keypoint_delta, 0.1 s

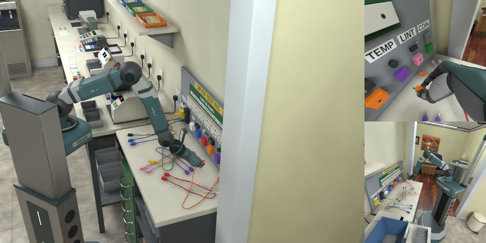R 97 1106 1534, 43 68 60, 61 28 -75, 2, tips 15 34 124, 16 57 126, 7 45 63. Base. Camera 2007, 0 50 87, 100 0 0

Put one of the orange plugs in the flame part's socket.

R490494520507487508497490514t503513496i502487496m500500500 B500500500
